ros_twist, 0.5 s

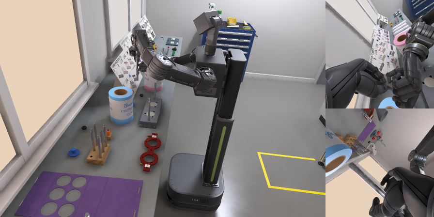R 489 37 1144, 95 31 3, -31 95 2, 20, tips 14 16 91, 14 61 91, 5 36 62, -9 35 54, -18 32 49. L 482 32 1190, 0 0 -100, -47 88 0, 4, tips 14 -29 104, 20 -44 104, 5 -47 106, -9 -36 48, -18 -35 43. Base. Camera 191 1368 1735, 7 -83 -55, -99 -12 5

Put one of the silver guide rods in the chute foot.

right_twist: {linear: {x: -0.035, y: -0.020, z: 0.000}, angular: {x: 0.00, y: 0.01, z: 0.01}}
right_gripper: {position: 0.020}
right_thumb: {thumb_x: 0.000, thumb_y: 0.000, thumb_z: 0.000}
right_index: {index_x: 0.000, index_y: 0.000, index_z: 0.000}
right_middle: {middle_x: 0.000, middle_y: 0.000, middle_z: 0.000}
right_ring: {ring_x: 0.000, ring_y: 0.000, ring_z: 0.000}
right_little: {little_x: 0.000, little_y: 0.002, little_z: 0.002}
left_twist: {linear: {x: 0.001, y: 0.001, z: 0.000}, angular: {x: 0.00, y: 0.00, z: 0.00}}
left_gripper: {position: 0.000}
left_thumb: {thumb_x: 0.000, thumb_y: -0.002, thumb_z: -0.002}
left_index: {index_x: 0.000, index_y: 0.000, index_z: 0.000}
left_middle: {middle_x: -0.001, middle_y: 0.002, middle_z: -0.001}
left_ring: {ring_x: 0.000, ring_y: 0.000, ring_z: 0.000}
left_little: {little_x: 0.000, little_y: 0.000, little_z: 0.000}
cmd_vel: {linear: {x: 0.000, y: 0.000}, angular: {z: 0.000}}
